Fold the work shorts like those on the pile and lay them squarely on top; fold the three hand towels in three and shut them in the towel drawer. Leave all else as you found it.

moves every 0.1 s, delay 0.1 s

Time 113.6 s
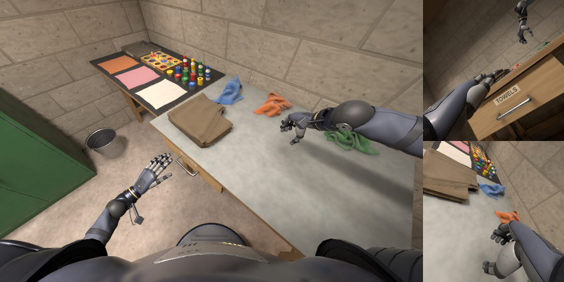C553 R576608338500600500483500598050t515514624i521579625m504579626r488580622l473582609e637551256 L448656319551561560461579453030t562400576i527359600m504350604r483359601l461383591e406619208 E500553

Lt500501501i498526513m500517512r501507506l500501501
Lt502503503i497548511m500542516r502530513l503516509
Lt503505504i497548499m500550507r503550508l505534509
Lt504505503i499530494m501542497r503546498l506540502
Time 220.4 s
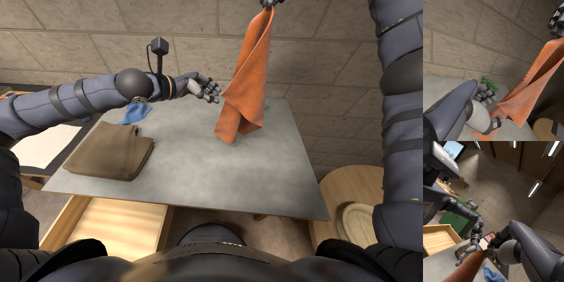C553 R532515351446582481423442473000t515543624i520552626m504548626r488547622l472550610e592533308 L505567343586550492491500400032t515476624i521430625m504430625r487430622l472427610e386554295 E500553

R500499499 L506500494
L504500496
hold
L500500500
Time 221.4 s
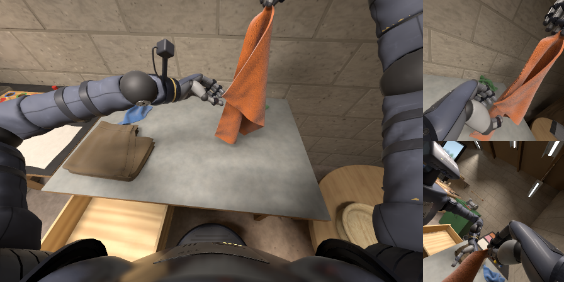C553 R532515351446582481423442472000t515543624i520552626m504548626r488547622l472550610e592533308 L507567342586550492491500400032t515476624i521430625m504430625r487430622l472427610e387555296 E500553

L503500492
L505500491
L507500491
L508500491
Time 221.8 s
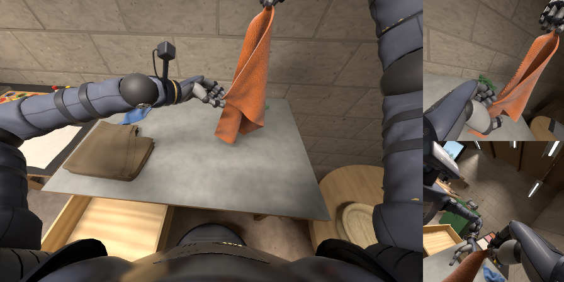C553 R532515351446582481423442472000t515543624i520552626m504548626r488547622l472550610e592533308 L508567339586550492490500400032t515476624i521430625m504430625r487430622l472427610e388555296 E500553

L509501492
L509501494
L508500495
L506500497e505498504
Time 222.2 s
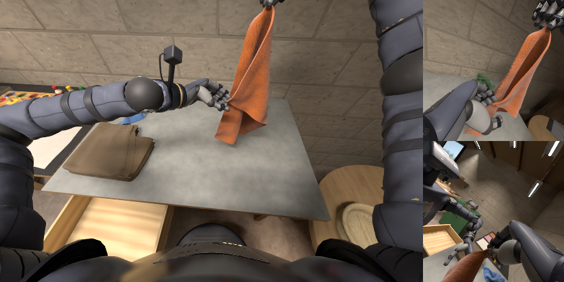C553 R532515351446582481423442472000t515543624i520552626m504548626r488547622l472550610e592533308 L512567336586550491490500400032t515476624i521430625m504430625r487430622l472427610e390557299 E500553

L504500498
hold
hold
hold
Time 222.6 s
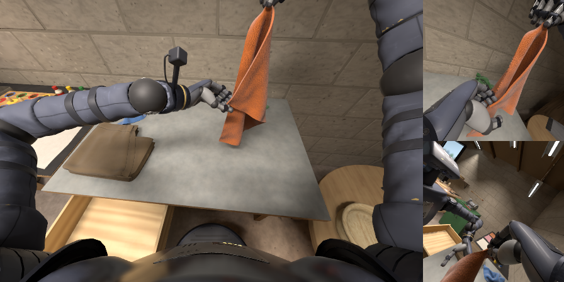C553 R532515351446582481423442472000t515543624i520552626m504548626r488547622l472550610e592533308 L514567335586550491490500400032t515476624i521430625m504430625r487430622l472427610e391556300 E500553

hold
hold
hold
hold
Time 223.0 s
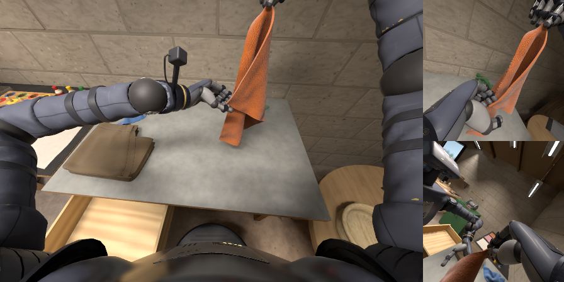C553 R532515351446582481423442472000t515543624i520552626m504548626r488547622l472550610e592533308 L514567335586550491490500400032t515476624i521430625m504430625r487430622l472427610e391556300 E500553

hold
hold
hold
hold
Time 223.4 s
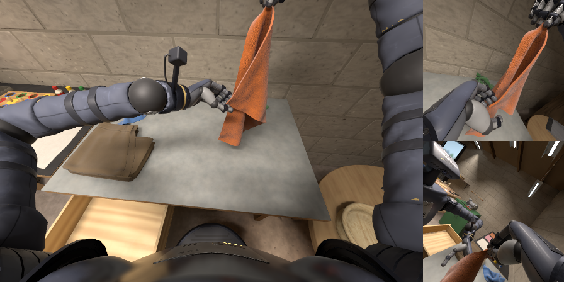C553 R532515351446582481423442472000t515543624i520552626m504548626r488547622l472550610e592533308 L514567335586550491490500400032t515476624i521430625m504430625r487430622l472427610e391556300 E500553

hold
hold
hold
hold
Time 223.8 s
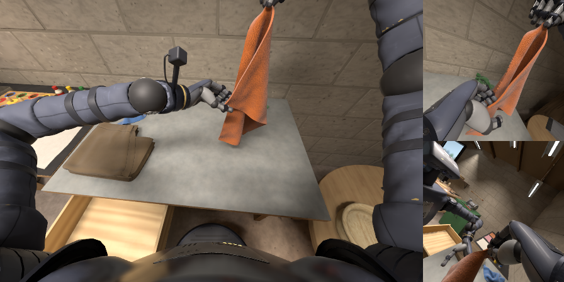C553 R532515351446582481423442472000t515543624i520552626m504548626r488547622l472550610e592533308 L514567335586550491490500400032t515476624i521430625m504430625r487430622l472427610e391556300 E500553

hold
hold
hold
hold
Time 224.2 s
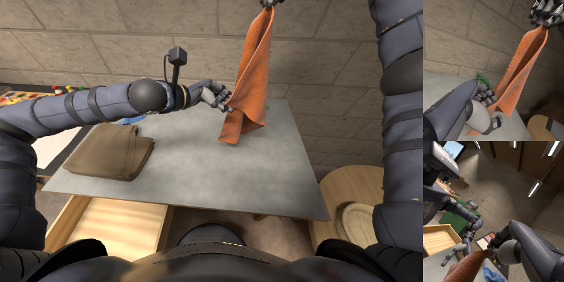C553 R532515351446582481423442472000t515543624i520552626m504548626r488547622l472550610e592533308 L514567335586550491490500400032t515476624i521430625m504430625r487430622l472427610e391556300 E500553

hold
hold
hold
hold
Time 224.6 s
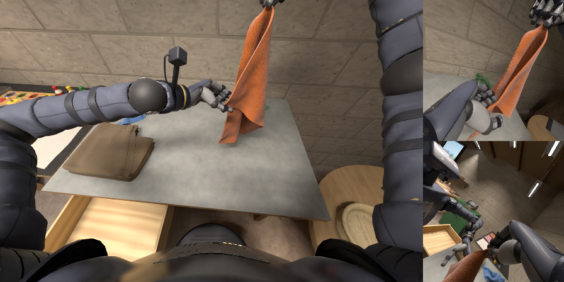C553 R532515351446582481423442472000t515543624i520552626m504548626r488547622l472550610e592533308 L514567335586550491490500400032t515476624i521430625m504430625r487430622l472427610e391556300 E500553

hold
hold
hold
hold
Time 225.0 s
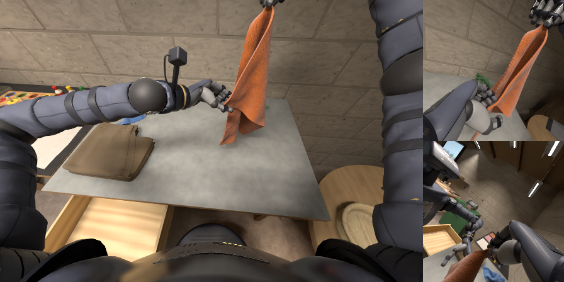C553 R532515351446582481423442472000t515543624i520552626m504548626r488547622l472550610e592533308 L514567335586550491490500400032t515476624i521430625m504430625r487430622l472427610e391556300 E500553

hold
hold
hold
hold
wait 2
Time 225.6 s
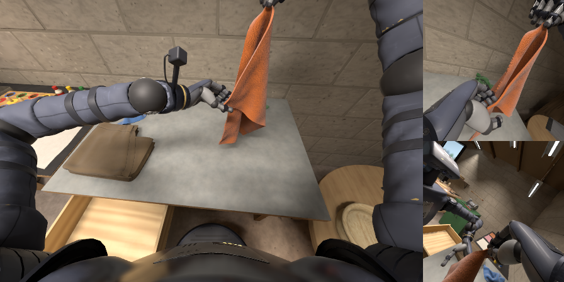C553 R532515351446582481423442472000t515543624i520552626m504548626r488547622l472550610e592533308 L514567335586550491490500400032t515476624i521430625m504430625r487430622l472427610e391556300 E500553

hold
hold
hold
hold
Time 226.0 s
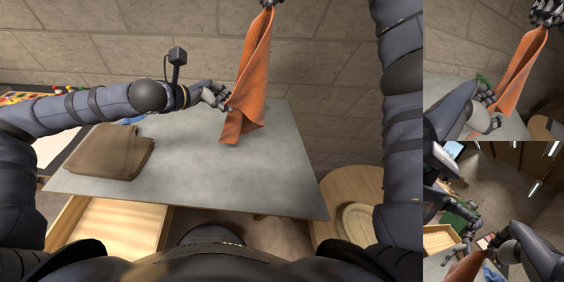C553 R532515351446582481423442472000t515543624i520552626m504548626r488547622l472550610e592533308 L514567335586550491490500400032t515476624i521430625m504430625r487430622l472427610e391556300 E500553

hold
hold
hold
L501500500t500496500i500504500m500504500r500506500l501505500
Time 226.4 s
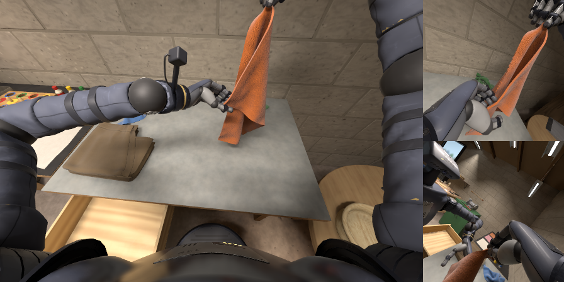C553 R532515351446582481423442472000t515543624i520552626m504548626r488547622l472550610e592533308 L514567335586550491490500400032t515476624i521430625m504430625r487430622l472427610e391556300 E500553

hold
L502500501i500504500m500504500r500506500l500505500
L502500502t500497500i500504500m500504500r500506500l500505500
L503500502t500497500i500504500m500504500r500506500l500505500
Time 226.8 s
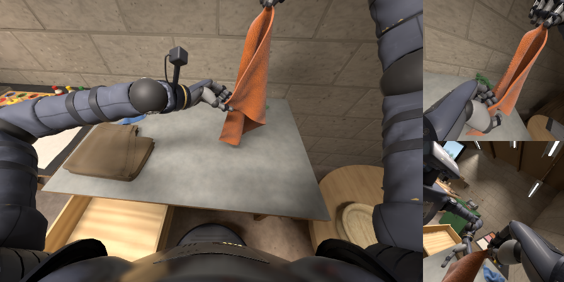C553 R532515351446582481423442472000t515543624i520552626m504548626r488547622l472550610e592533308 L514567335586550491490500400024t515473624i521434625m504433625r487436622l473432610e392557300 E500553

L503500501t500497500i500504500m500504500r500506500l500506500
L503500501t500497500i500504500m500504500r500506500l500506500
L503500501t500497500i500504500m500504500r500506500l500506500
L503500501t500496500i500504500m500504500r500506499l500506500
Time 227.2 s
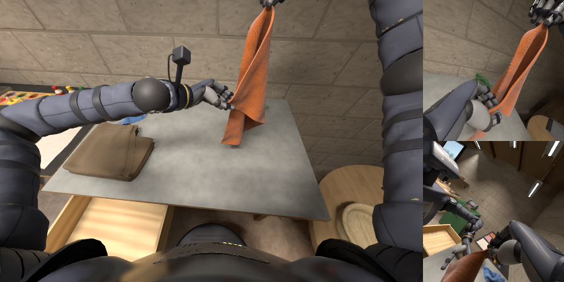C553 R532515351446582481423442472000t515543624i520552626m504548626r488547622l472550610e592533308 L515567336586550491490500400016t515470624i521439625m504439625r487443622l472439610e393557301 E500553

L502500502t500496500i500504500m500504500r500506499l500506500
L502500501t500496500i500504500m500504500r500506500l500506500
Lt500496500i500504500m500504500l500506499
L501500500t500496500i500505500m500504500
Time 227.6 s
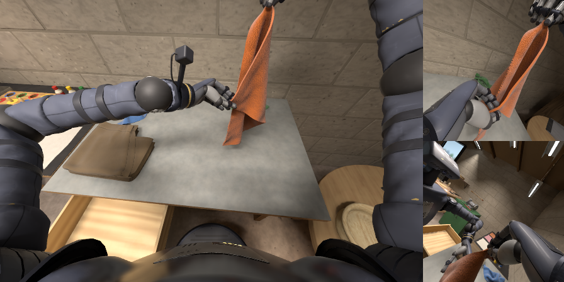C553 R532515351446582481423442472000t515543624i520552626m504548626r488547622l472550610e592533308 L516567336586550491490500400005t515464624i521444625m504444625r487452622l472448610e394557302 E500553

Lt500496500i500505500m500504500
Lt500495500i500505499m500504500
Lt500494500i500506499m500505500
Li500506498m500505500
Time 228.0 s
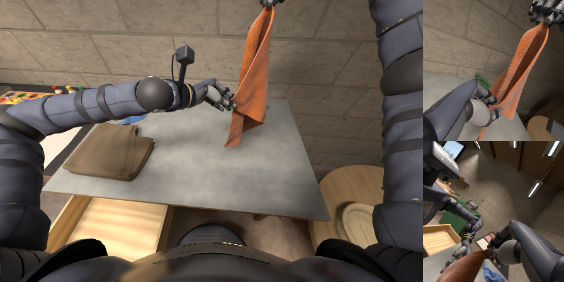C553 R532515351446582481423442472000t515543624i520552626m504548626r488547622l472550610e592533308 L517567337586550491490500400000t515463625i521447626m504448625r487453622l472451609e394557302 E500553

Lt501489497i499507498m500503499
Lt502475490i498514494m500506496
Lt504463482i498520491m501509494
Lt505461480i498521490m501510494
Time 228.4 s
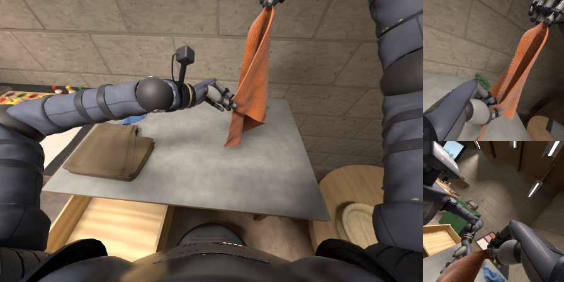C553 R532515351446582481423442472000t515543624i520552626m504548626r488547622l472550610e592533308 L517567337586550491490500400000t514462625i520448626m504450626r487453622l472451609e394557302 E500553

hold
Lt505462481
hold
hold
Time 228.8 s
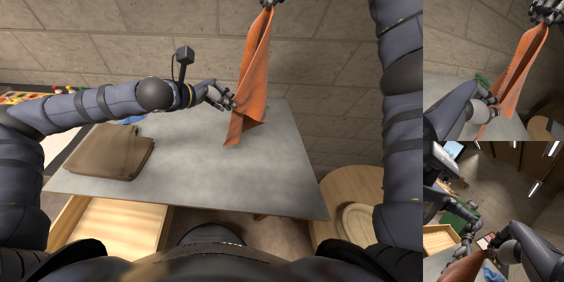C553 R532515351446582481423442472000t515543624i520552626m504548626r488547622l472550610e592533308 L517567337586550491490500400000t514460625i522449626m502450625r487453622l472451609e394557302 E500553

hold
hold
hold
hold
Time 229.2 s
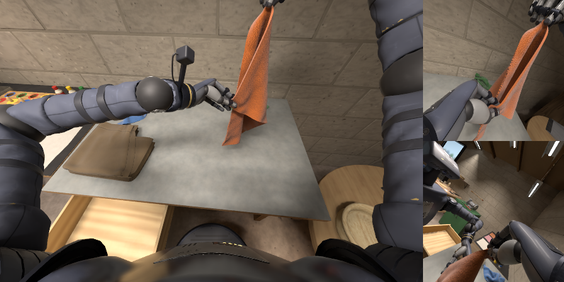C553 R532515351446582481423442472000t515543624i520552626m504548626r488547622l472550610e592533308 L517567337586550491490500400000t514460625i522449626m502450625r487453622l472451609e394557302 E500553

hold
hold
hold
hold
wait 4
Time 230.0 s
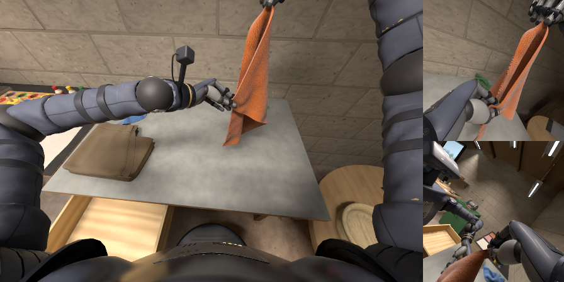C553 R532515351446582481423442472000t515543624i520552626m504548626r488547622l472550610e592533308 L517567337586550491490500400000t514460625i522449626m502450625r487453622l472451609e394557302 E500553

hold
R501500499500504499500 L498499500500500501500
R502501498500508499500 L496498500501499502500
R503501496500511500500e520514492 L494497499501498503500
R504500495500514501500 L493495499501499504500
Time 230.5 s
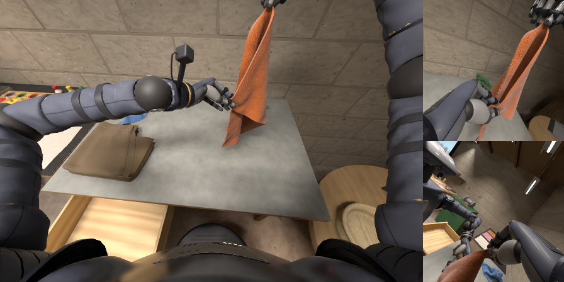C553 R532515351445582486420443480000t515543624i520552626m504548626r488547622l472550610e597536306 L515567336585552493491500400000t514460625i522449626m502450625r487453622l472451609e394556301 E500553

R505501494500517501500 L491494500502499505500
R506501494500518500500 L491494500502498506500
R506502493500518500500 L491493499502498506500
R505502493500519500500 L491492499502498505500
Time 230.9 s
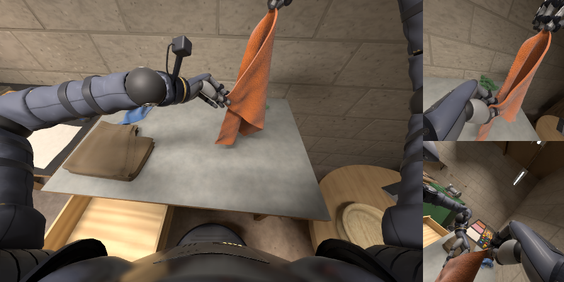C553 R534516349443582501418443501000t515543624i520552626m504548625r488547622l472550610e609540298 L511564337581559496494503400000t513460625i522449626m502450625r487453622l472451609e392551300 E500553

R506502493500519500500 L490491500503498506500
R506502493499518499500 L491490501505498508500e500481498
R507503493499518499500e522496474 L491488501507497509500
R508503493499519499500 L491487500507497510500
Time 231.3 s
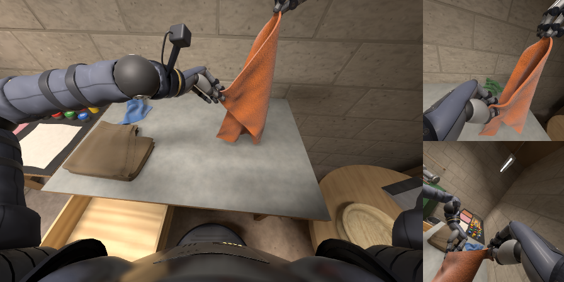C553 R537517347446583515421444524000t515544624i520552626m504547625r488547622l472550610e620541288 L507560337574567504497509400000t513459625i522449626m502450625r487453622l472451609e391544299 E500553

R509503492500519499500 L491486500507497510500
R509503492500519498500 L492485500507497509500
R509503492499519498500 L492484501507497509500
R508504492499518499500 L492484501507497510500
